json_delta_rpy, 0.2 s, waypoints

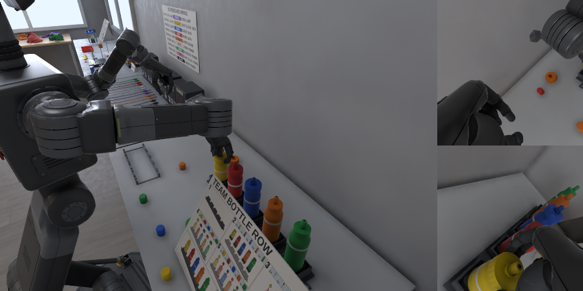R 488 -172 149, -1 0 -100, 6 -100 0, 48, tips 12 15 124, 24 78 125, 7 78 125, -10 43 56, -22 42 51. L 452 118 351, 0 0 -100, -91 42 0, 8, tips 15 -30 125, 15 -63 126, 6 -43 75, -10 -40 66, -22 -39 59. Base. Camera -64 -742 732, 57 60 -56, 72 -69 -1

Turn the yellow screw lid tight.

{"right": {"position": {"x": 0.3, "y": -0.6, "z": 0.3}, "rotation": {"roll": -0.3, "pitch": 0.0, "yaw": -5.2}, "grip": 0.34, "thumb": {"thumb_x": 8.1, "thumb_y": 38.8, "thumb_z": -11.9}, "index": {"index_x": -1.9, "index_y": -19.8, "index_z": -4.0}, "middle": {"middle_x": -1.0, "middle_y": -19.8, "middle_z": -6.2}, "ring": {"ring_x": 0.2, "ring_y": -0.4, "ring_z": -0.1}, "little": {"little_x": 0.6, "little_y": -0.5, "little_z": 0.4}}, "left": {"position": {"x": -0.3, "y": -0.2, "z": 0.1}, "rotation": {"roll": 0.0, "pitch": 0.1, "yaw": 0.0}, "thumb": {"thumb_x": -0.1, "thumb_y": -0.1, "thumb_z": 0.0}, "index": {"index_x": 0.7, "index_y": 0.3, "index_z": -0.1}, "middle": {"middle_x": -0.1, "middle_y": -0.1, "middle_z": -0.7}, "ring": {"ring_x": 0.0, "ring_y": 0.0, "ring_z": 0.1}, "little": {"little_x": 0.2, "little_y": 0.0, "little_z": 0.1}}, "base": {"forward": 0.1, "left": -0.1, "turn_left": 0.0}}
